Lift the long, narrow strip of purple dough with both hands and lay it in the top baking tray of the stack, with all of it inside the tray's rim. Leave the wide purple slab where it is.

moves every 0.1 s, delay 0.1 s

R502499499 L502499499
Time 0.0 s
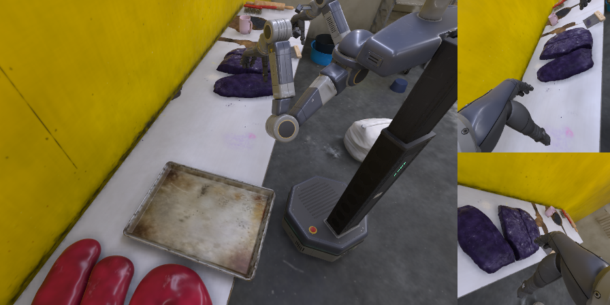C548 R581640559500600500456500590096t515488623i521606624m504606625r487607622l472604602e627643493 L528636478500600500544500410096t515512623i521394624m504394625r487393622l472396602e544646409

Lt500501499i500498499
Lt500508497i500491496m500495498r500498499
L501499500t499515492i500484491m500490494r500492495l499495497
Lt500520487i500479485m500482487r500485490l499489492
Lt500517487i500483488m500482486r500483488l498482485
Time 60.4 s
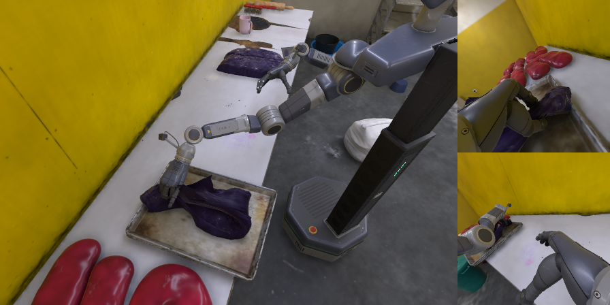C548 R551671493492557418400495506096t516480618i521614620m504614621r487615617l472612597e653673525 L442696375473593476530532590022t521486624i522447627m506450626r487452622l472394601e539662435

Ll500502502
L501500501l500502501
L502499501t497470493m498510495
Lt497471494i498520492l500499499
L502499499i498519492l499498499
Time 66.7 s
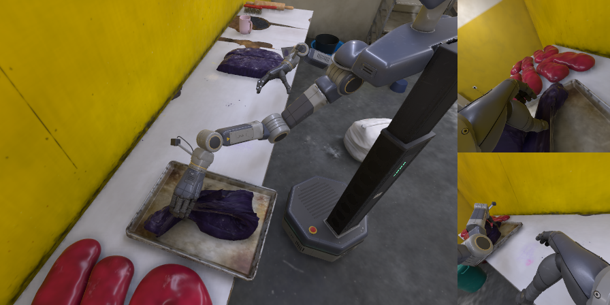C548 R551671493492557418400495506096t516480618i521614620m504614621r487615617l472612597e653673525 L457682359471594480529529591055t518490627i521422625m504419624r488418621l473415610e545669432

L501461520501506496500t498510498i500487500l499492497
R500500499 L499463522501506496500t500503499i500497500l499494498
L498464523501506497500t501500500
L499468521500505498500
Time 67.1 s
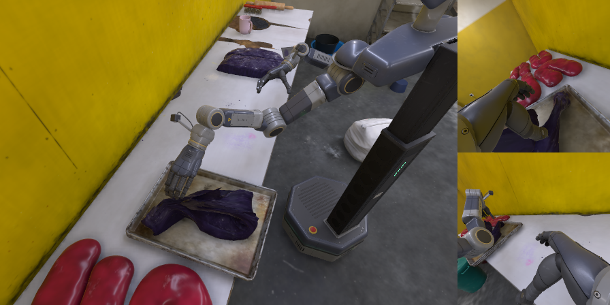C548 R551671493492557418400495506096t516480618i521614620m504614621r487615617l472612597e653673525 L457665369474595483538526589080t515501624i521406625m504406625r488405621l472405607e541664434

L500474517500504498500
L501481512
L501488507501501499500
L501494503
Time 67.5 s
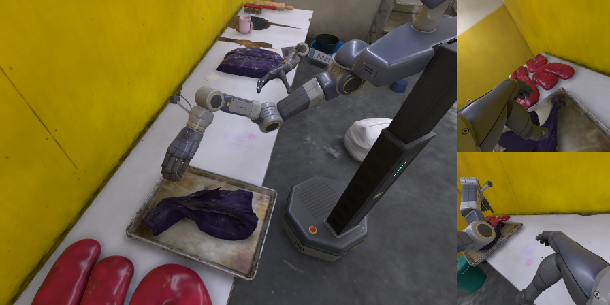C548 R551671493492557418400495506096t516480618i521614620m504614621r487615617l472612597e653673525 L457655376476596485543525587080t515501624i521406625m504406625r488405621l472404607e537659436

hold
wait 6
Lt501499501i500499500
Lt522486502i501490498m500493500r500498500
Lt549460492i502475491m500480500r499489498l498496498
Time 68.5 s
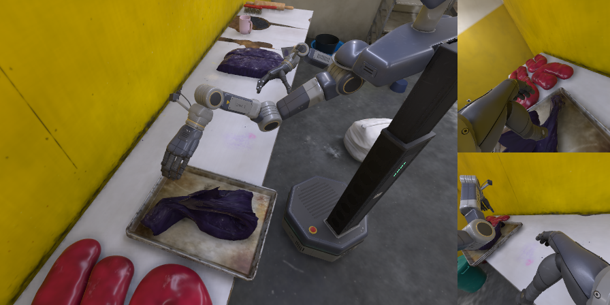C548 R551671493492557418400495506096t516480618i521614620m504614621r487615617l472612597e653673525 L457655377476596485544524587080t515501624i521406625m504406625r488405621l472404607e537658437

Lt555435474i504463482m501456489r497469491l495491495
Lt529422457i504467479m501452479r496461484l491479485
Lt494432457i503480485m501466479r496470484l490477482
Lt482459473i502491492m500485487r498481485l492480481
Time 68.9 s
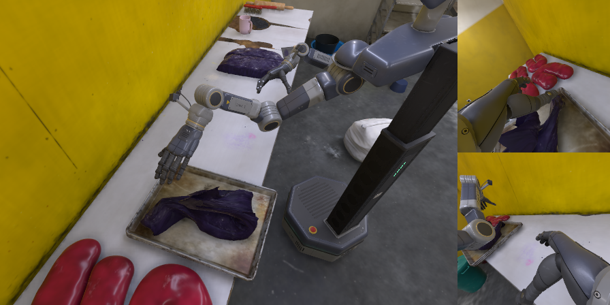C548 R551671493492557418400495506096t516480618i521614620m504614621r487615617l472612597e653673525 L457655377476596485544524587057t576438602i525369609m504363616r485375614l468396603e537658437

Lt483481488i501493493m500494494l496490490
Lt491495498r499494494
L503499500l499498497
L506500501t498499500l499498497
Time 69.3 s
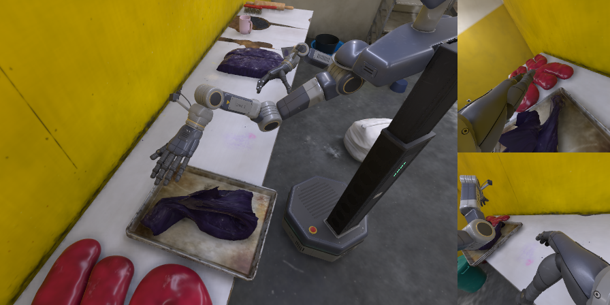C548 R551671493492557418400495506096t516480618i521614620m504614621r487615617l472612597e653673525 L457655377476596485544524587029t557397574i527357598m504347602r483356599l461378587e537658437

L510502503499500500500l500499498
L514506504498499500500l500500499
L518509505496497499500l500501501
L521512505494495499500t501500500
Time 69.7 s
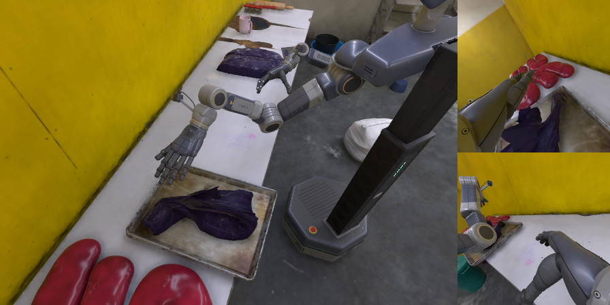C548 R551671493492557418400495506096t516480618i521614620m504614621r487615617l472612597e653673525 L460656378476596484543525587029t556396574i527357597m504347602r482355598l460377585e539662438

L522515503492493499500
L520517501491491498500
L518518498490491498500t499500500
L515520495490492499500
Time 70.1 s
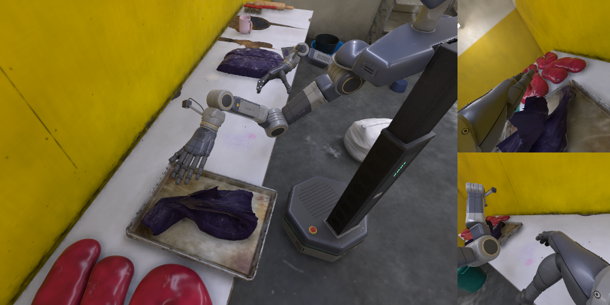C548 R551671493492557418400495506096t516480618i521614620m504614621r487615617l472612597e653673525 L469663379481593470534535587030t557396574i527357597m504347602r482355598l460378585e546672441

L513521493491493499500t499500500
L511522489494494499500
L509523486496496499500
L507524484t499499500
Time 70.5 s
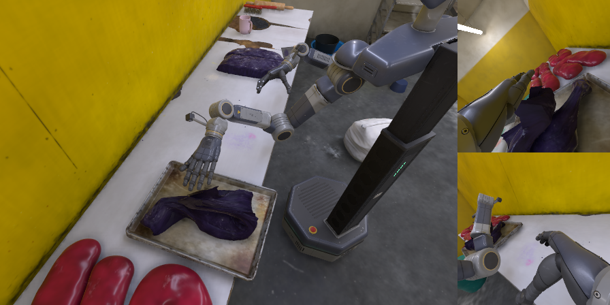C548 R551671493492557418400495506096t516480618i521614620m504614621r487615617l472612597e653673525 L475672375486589456525546585030t556397574i527357597m504347602r482355597l460378585e553679442

L505524481t501500500
L504525479t501500500
L502525477t500500501
L500526475t499500500
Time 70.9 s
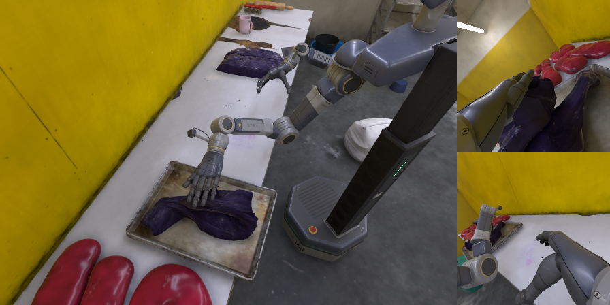C548 R551671493492557418400495506096t516480618i521614620m504614621r487615617l472612597e653673525 L477683367487588455524547585030t557396574i527357597m504347602r482355597l460378585e557682440

L499526475
L498522477
L498518480
L499515485
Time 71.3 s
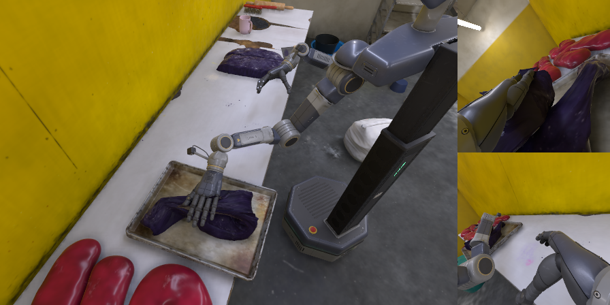C548 R551671493492557418400495506096t516480618i521614620m504614621r487615617l472612597e653673525 L475694356487588455525547585030t555396574i527357597m504347602r482355597l460378585e558681436

L500511491
L500506496
hold
L502503500
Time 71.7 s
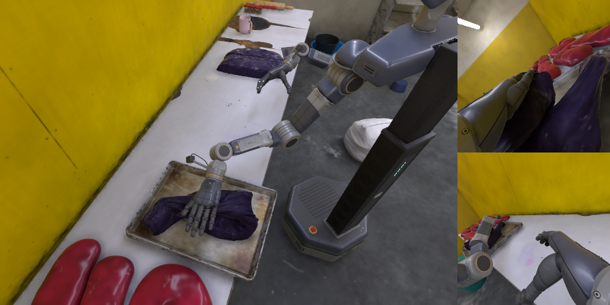C548 R551671493492557418400495506096t516480618i521614620m504614621r487615617l472612597e653673525 L474698352487588455525547585030t556396574i527357597m504347602r482355597l460378585e557680434

hold
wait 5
Lt499500501
hold
hold
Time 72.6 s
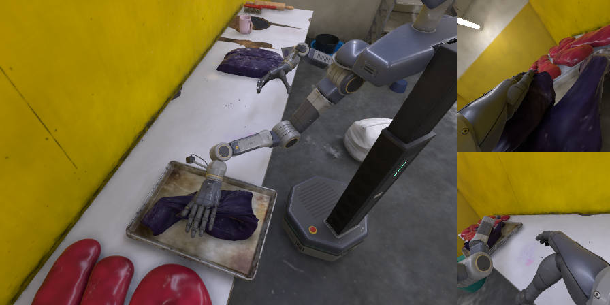C548 R551671493492557418400495506096t516480618i521614620m504614621r487615617l472612597e653673525 L474698352487588455524547585030t555396574i527357597m504347602r482355597l460378585e557680434

L502495501
L502488501501501500500
L502479502502503500500
L502471505502503500500t501500500
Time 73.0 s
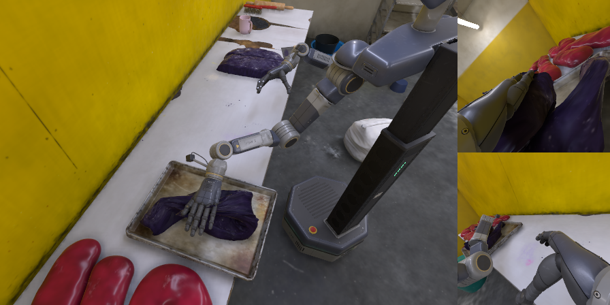C548 R551671493492557418400495506096t516480618i521614620m504614621r487615617l472612597e653673525 L475695352487589456526546585030t555396575i527357597m504347602r482355597l460378585e556680434

L502463510502504499500
L503459514502505499500
L504458519503505499500
L504459524503505499500t501500499e491493502
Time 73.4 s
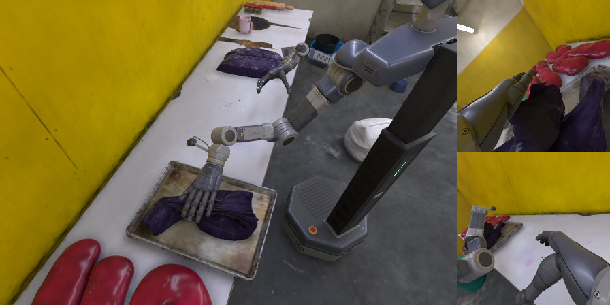C548 R551671493492557418400495506096t516480618i521614620m504614621r487615617l472612597e653673525 L475679357485590460532543585030t556396575i527357597m504347602r482355597l460378585e554679435

L504461529503505499500
L505465532503505498500t499500500
L504468535503505499500
L505470536503504499500
